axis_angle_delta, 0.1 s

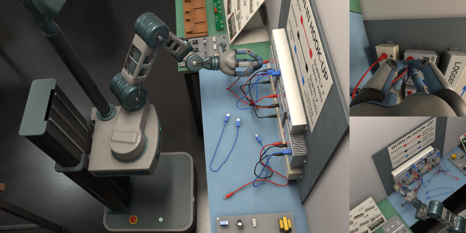R 596 305 182, 98 5 -18, 17 -70 70, 2, tips 0 -10 159, 12 0 159, 0 12 159, -11 0 158. Base. Camera 469 -580 1377, -15 48 -87, 99 3 -16

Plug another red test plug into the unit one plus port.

position: 0.9 -0.1 0.0; gripper: 0.0; thumb: 0.0 0.3 -0.2; index: -0.6 0.0 -0.1; middle: 0.0 -0.3 -0.2; ring: 0.3 0.0 -0.1
base: 0.0 0.0 0.0
